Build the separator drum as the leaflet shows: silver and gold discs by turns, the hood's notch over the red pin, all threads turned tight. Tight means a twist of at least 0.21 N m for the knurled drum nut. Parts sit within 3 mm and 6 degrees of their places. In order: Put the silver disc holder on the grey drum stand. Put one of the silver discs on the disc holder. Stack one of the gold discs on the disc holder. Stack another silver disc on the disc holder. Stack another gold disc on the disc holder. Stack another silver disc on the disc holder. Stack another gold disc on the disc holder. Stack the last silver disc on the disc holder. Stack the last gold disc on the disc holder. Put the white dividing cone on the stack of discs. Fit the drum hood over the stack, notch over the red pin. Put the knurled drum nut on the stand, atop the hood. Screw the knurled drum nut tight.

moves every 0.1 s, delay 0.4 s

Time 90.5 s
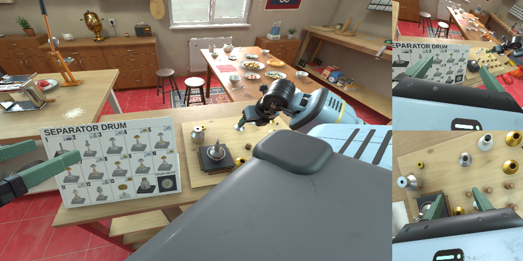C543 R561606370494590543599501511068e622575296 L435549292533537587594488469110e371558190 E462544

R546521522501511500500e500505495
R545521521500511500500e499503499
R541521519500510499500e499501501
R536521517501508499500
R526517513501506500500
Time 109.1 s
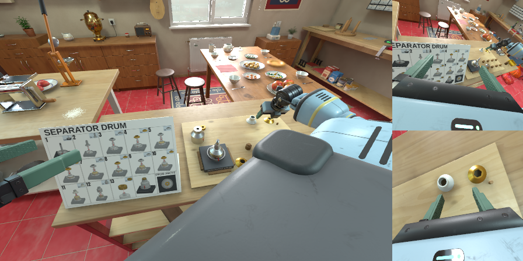C543 R597625408501589546600500498068e616568310 L435549292533537587594488469110e371558190 E462544

R503500503500501499500
hold
hold
hold
R501505501
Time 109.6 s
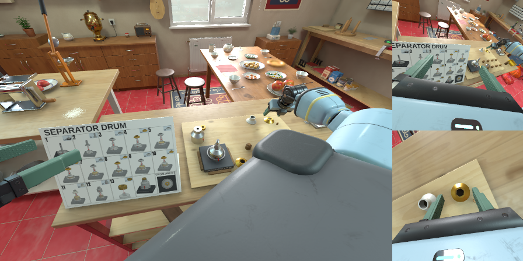C543 R608628416502588547600500494068e612569314 L435549292533537587594488469110e371558190 E462544

R502511502500501500500
R502519504
R502522505500501500500
R501520504500501500500
R501513504
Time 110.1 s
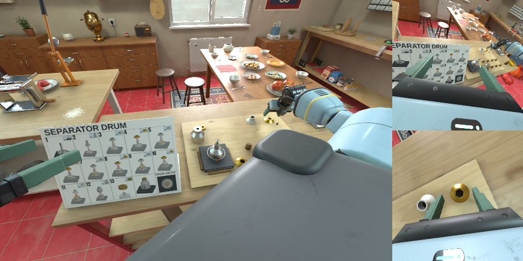C543 R608630417504588547600500493068e611570315 L435549292533537587594488469110e371558190 E462544

R501506502
R500502501
hold
hold
hold
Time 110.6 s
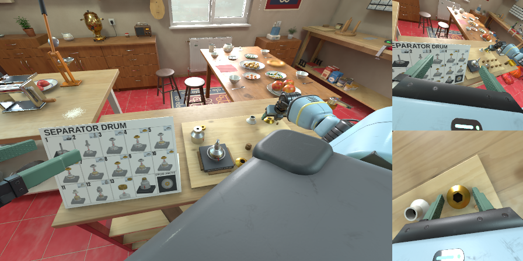C543 R609638419504588547600500492068e605576318 L435549292533537587594488469110e371558190 E462544

R500500500500500500481
hold
hold
hold
hold
hold
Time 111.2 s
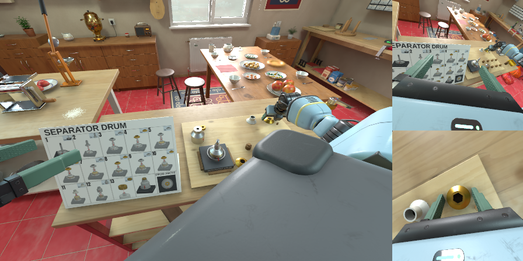C543 R609639419504588547600500492056e605576318 L435549292533537587594488469110e371558190 E462544

R500493500500500500490
R500485499
R495474495500499500500
R487468489500498501500e521481489
R476473481500496501500e520490485
R468483475500494500500e517499481
R464487471500493500500e515502481
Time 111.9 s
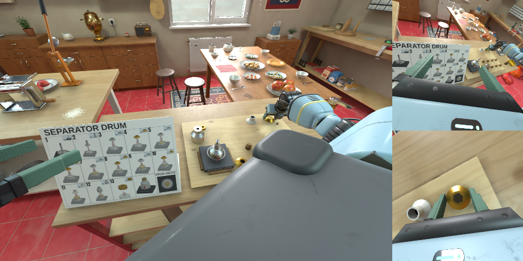C543 R609634419504588547600500492055e609572316 L435549292533537587594488469110e371558190 E462544

R460487469499493500500e512504482
R458486467499492500500
R457486467500492501500
R457486467500492501500
R457486467499492500500
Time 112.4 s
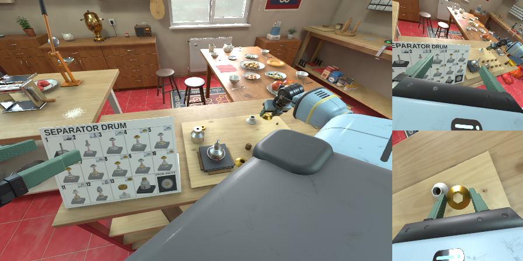C543 R593623407500588547600500501055e618570307 L435550292533537587594488469110e371559190 E462544

R457485467499492500500
R457486467499492501500
R457486466500492501500
R457486467500492500500
R457485467499492500500
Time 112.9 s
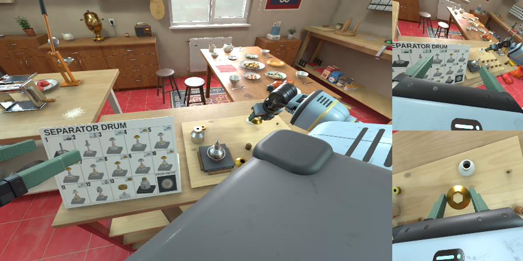C543 R570614389493588546599499516055e620572302 L435549292533537587594488469110e371558190 E462544

R457485467499492500500e496480517
R456487467500493500500e496468522
R456489467500493501500e491448529
R461493470499494500500
R469497475499495500500
